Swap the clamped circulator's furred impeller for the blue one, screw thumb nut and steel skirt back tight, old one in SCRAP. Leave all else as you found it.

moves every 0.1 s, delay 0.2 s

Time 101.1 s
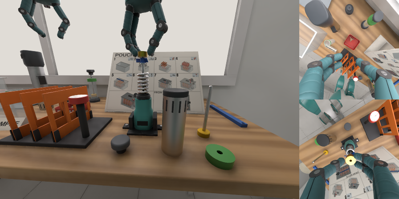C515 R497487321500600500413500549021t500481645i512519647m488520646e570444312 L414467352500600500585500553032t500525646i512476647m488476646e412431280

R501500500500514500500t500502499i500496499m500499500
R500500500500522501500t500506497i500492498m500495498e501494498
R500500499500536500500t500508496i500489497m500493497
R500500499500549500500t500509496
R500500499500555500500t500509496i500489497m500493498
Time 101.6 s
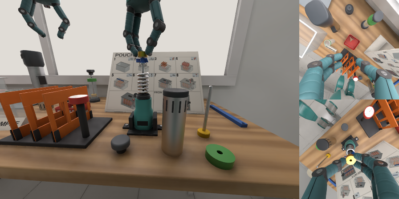C515 R497487320500600500425500566016t500485645i512518647m488518647e570443312 L414467352500600500585500553032t500525646i512476647m488476646e412431280

R501500500500556500500t500511495i500489496m500492497e502490496
R501500500500556500500i500488496
R501500500500557500500
R501499500500557500500e501488495
R501500500500557500500
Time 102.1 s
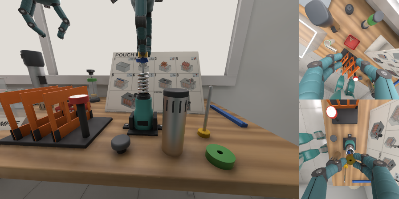C515 R497487320500600500513500599014t500486645i512517647m488516646e570438310 L414467352500600500585500553032t500525646i512476647m488476646e412431280

R501500500500556500500
R502500500500556500500e501488494
R502500500500556500500
R502500500500556499500t500513495i500491497m500495499
R502500500500556499500
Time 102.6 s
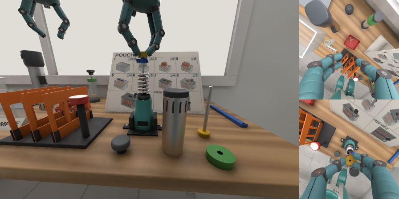C515 R496487320499600500592501539014t500484645i512516646m488515645e570432307 L414467352500600500585500553032t500525646i512476647m488476646e412431280

R502500500500557500500e498486493
R502500500500557500500
R502500500500556500500
R502500500500556500500
R502500500500556500500
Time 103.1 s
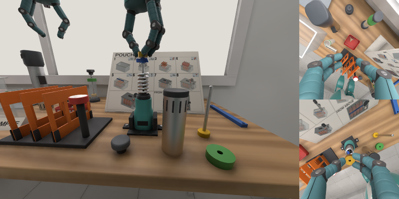C515 R496487321500600500580500441014t500484645i512515646m488514646e569426304 L414467352500600500585500553032t500525646i512476647m488476646e412431280

R502500499500556500500e497486491
R503500499500557500500
R503500499500557500500
R503500499500556500500
R502500499500556500500e495485490
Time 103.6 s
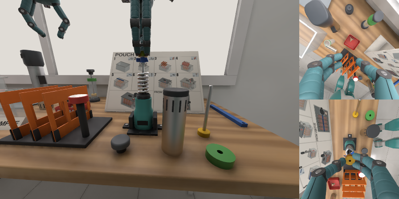C515 R496487321500600500490500401014t500484645i512516646m488515646e568420301 L414467352500600500585500553032t500525646i512476647m488476646e412431280

R502500499500556500500
R502500498500556500500
R502500498500552500500
R501500499500533500500m500493497
R501500499500513500500
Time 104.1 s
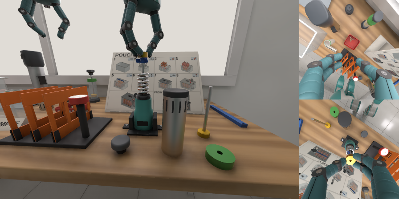C515 R497487321500600500409500458014t500486645i512517647m488516646e566413296 L414467352500600500585500553032t500525646i512476647m488476646e412431280

Rt500510496i500491497m500494498
Rt500508496i500492497m500495498
Rt500507497i500493498m500496498
R501500500500498500500t500502499i500497499m500498499
Rt500499500i500501500m500501500
R500500500500496500500t500498500i500502500m500502500
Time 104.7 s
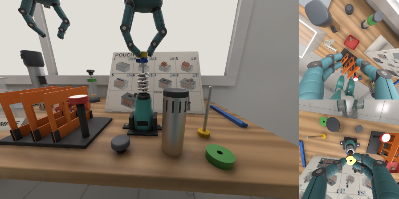C515 R497487321500600500401500488014t500486645i512517647m488517646e565412294 L414467352500600500585500553032t500525646i512476647m488476646e412431280

R500500500500492500500t500497500i500503500m500503500
R500500500500486500500t500496500i500504500m500504500
R500500500500478499500t500493500i500505499m500506500
R499500500500464499500i500502499m500506500
R499500500500451500500i500501500e503509507
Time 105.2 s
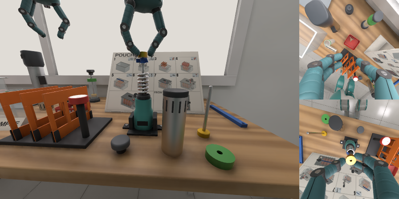C515 R497487321500600500403500475021t500483645i512521647m488520646e566413295 L414467352500600500585500553032t500525646i512476647m488476646e412431280

R499500500499445500500t500498500m500500501
R499500500499443500500
R499500500500443500500m500498500
R499500500500444500500
R499500499500444500500e501510507
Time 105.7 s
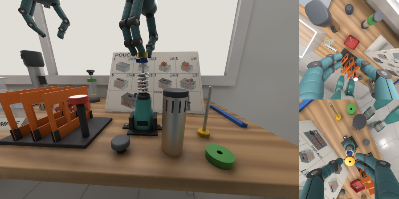C515 R497487321500600500457500410030t500477645i512524647m488525647e567418300 L414467352500600500585500553032t500525646i512476647m488476646e412431280

R499501499500443500500
R499500498500443500500
R500501499500444499500
R500500499500444499500e501510505
R499500499500443500500
